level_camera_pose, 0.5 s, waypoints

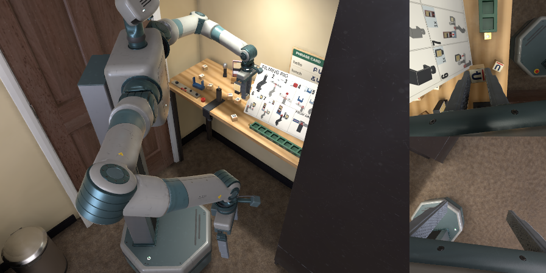R 43 964 521, 8 100 -2, -27 0 -96, 128. L 185 1095 1437, 0 100 0, -63 0 -77, 31. Base. Camera 1249, -3 70 71, 100 4 0
R511741380508600498473500404128 L546774609500600500437500423031 B500500500

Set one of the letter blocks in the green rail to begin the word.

L559788583500600500435500424021
